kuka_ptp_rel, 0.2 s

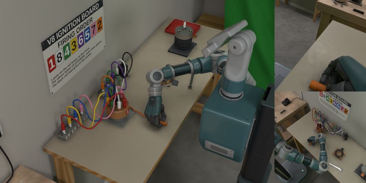R joints 46 57 -62 111 106 -77 -44, 345 -120 -2, -36 -3 -93, -8 100 0, 7, tips 18 31 107, 18 62 108, 6 43 74, -10 41 66, -22 39 59. Torso joints 674. Base. Camera -128 1003 1209, 36 -68 -64, -88 -48 0

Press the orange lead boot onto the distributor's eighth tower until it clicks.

GRIP(2.4)
SET_index({index_x 0.5, index_y -4.2, index_z 0.1})
